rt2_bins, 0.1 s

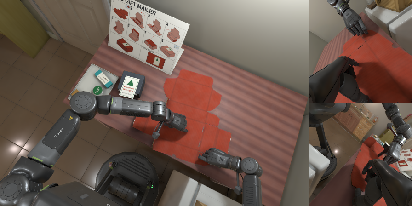R 388 -347 897, -2 15 -99, -10 98 15, 27, tips 16 18 107, 16 76 108, 6 44 75, -9 40 66, -21 39 59. L 467 -141 902, 4 0 -100, -14 99 0, 72, tips 14 13 123, 15 -106 124, 6 -43 74, -10 -40 66, -21 -39 60. Base. Camera 273 -99 1870, 26 12 -96, 44 -90 1

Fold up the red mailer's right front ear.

0 127 129 127 128 128 128 184 128 128 128 128 128 128 128 128 128 128 128 128 128 128 128 128 128 128 128 128 128 65 128 128 128 128 128 128 128 128 128 128 128 128 128 128 128 128 128 128
